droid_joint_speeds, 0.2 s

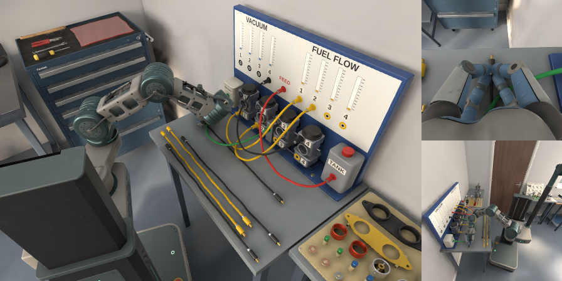R joints 20 83 56 80 -68 47 68, 370 -438 23, 69 20 -70, -27 -82 -50, 7, tips 0 -12 158, 12 0 158, 0 15 158, -15 0 158. Torso joints 551. Base. Camera -591 -283 800, 70 -14 -70, -26 -96 -7

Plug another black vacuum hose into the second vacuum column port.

[-0.01, 0.01, -0.01, 0.00, 0.00, 0.00, 0.00, 1.00, 0.000, 0.016, -0.003, -0.009, 0.000, 0.001, 0.000, 0.000, 0.000, -0.016, 0.000, -0.001, -0.001, 0.000, 0.000, 0.00]
